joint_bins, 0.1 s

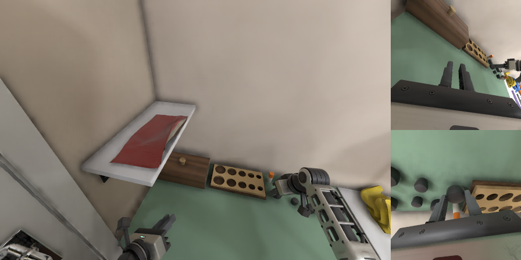R joints 13 21 2 84 24 -77 -10, 499 -348 45, 38 4 -92, -11 99 0, 39. L joints -29 3 -11 116 40 -25 -15, 371 86 92, 81 -45 -37, -24 -84 49, 15. Torso joints 483. Base. Head 0 34. Camera 128 0 615, 83 0 -56, 0 -100 0

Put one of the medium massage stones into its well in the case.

131 127 125 132 127 122 129 79 128 128 128 128 128 128 128 34 128 128 128 128 128 128
